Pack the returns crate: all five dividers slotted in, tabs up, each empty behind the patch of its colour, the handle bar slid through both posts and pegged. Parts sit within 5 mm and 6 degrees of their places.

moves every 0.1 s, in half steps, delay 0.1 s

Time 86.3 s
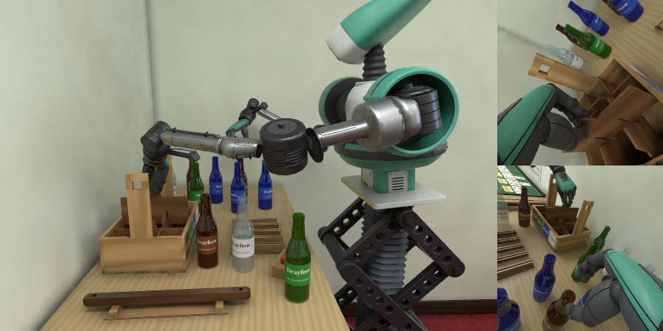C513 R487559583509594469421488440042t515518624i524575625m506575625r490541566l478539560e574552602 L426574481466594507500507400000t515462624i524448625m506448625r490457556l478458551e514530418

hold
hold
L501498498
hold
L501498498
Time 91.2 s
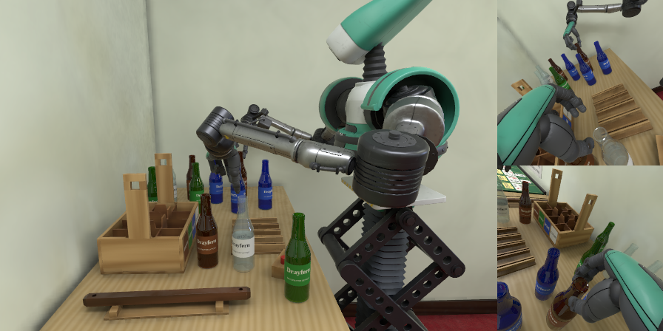C513 R488566582509594468421488440021t515529624i524565625m506565625r490542556l478542551e576555600 L490559450519595526516523404042t515481624i524425625m506424626r490460566l479461560e550530366

hold
hold
hold
R500490500 L500510500
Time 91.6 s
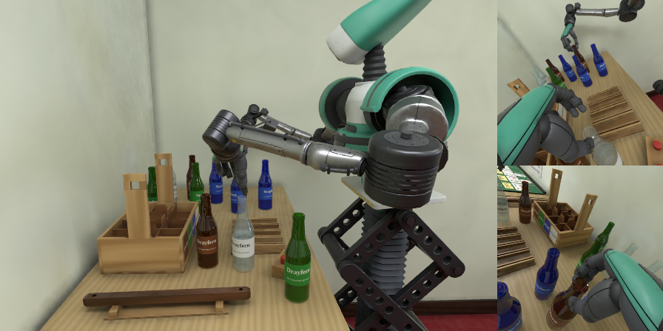C513 R487566582509594468421488440021t515529624i524565625m506565625r490543556l478541551e576555600 L492560449521594527516524404042t515481624i524425625m506424626r490460566l479461560e551530366

R498478499 L497524501
R497458497 L497540501
R494438493 L497550501t500498501i500503500m500503500
R487418489500502500500 L498544499t500492501i500509500m500509500
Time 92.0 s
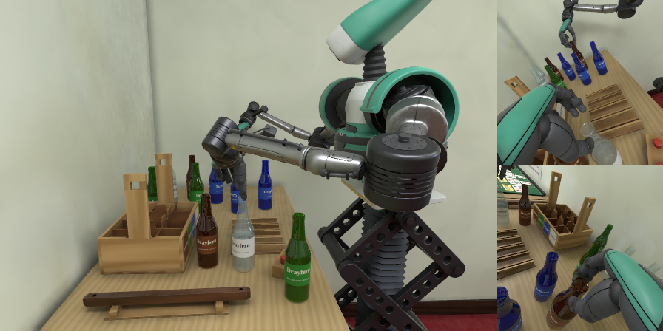C513 R487559582509594469421488440021t515529624i524565625m506565625r490543556l478541551e573551602 L491566449521594527516523404042t515481624i524425625m506424626r490460566l479461560e551533366

R479406481 L500532500t500488500i500512500m500512500
R468406471 L500516500t500487500i500512500m500512500
R457412462500502500500 Lt501493498i499503499m500503499
R447426454500504500500 Lt502486495i498507497m500505497r500500497l500500498
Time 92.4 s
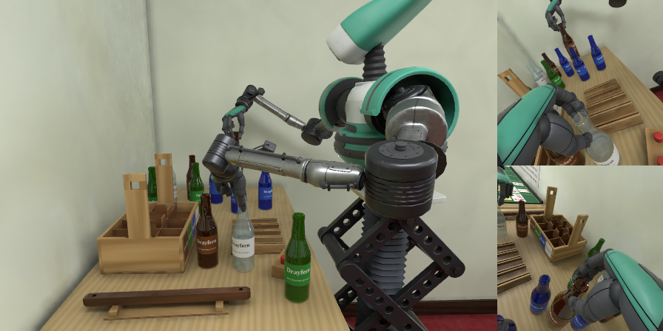C513 R482543578509594469420488441021t515529624i524565625m506565625r490543556l478541551e567542605 L491572450521594527516524404023t515473625i524434626m506435626r490460566l479461560e551534367

R439438445 Lt503477491i498512495m500509494
R437452435499506502500 Lt502477492i498513496m500510495r500500497l501500497
R435462422499508502500 L500496500t502477492i498515496m500511496r500500497
R441472412499508502500 L502486501l501499498
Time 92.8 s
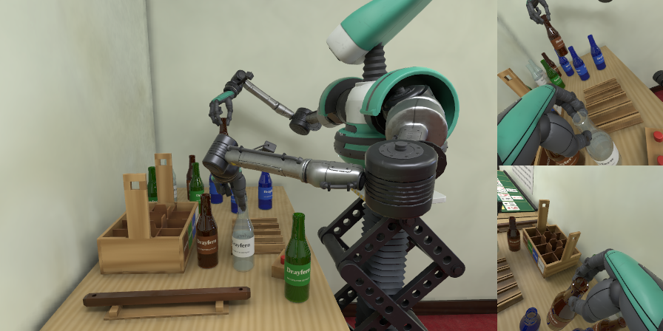C513 R470529567509595469418489443020t515529624i524565625m506565625r490543556l478541551e553533604 L491572449521594526516523404021t515470624i524434625m506436624r490460563l479460557e551534367

R450478406499510502500 L502474501i498514496r500500497l500500498
R459484399499512502500 L501468498t503476492m499509496l500500498
R467490396499512502500 L501468498r500499497l500500498
R472496393499512502500 L501480498
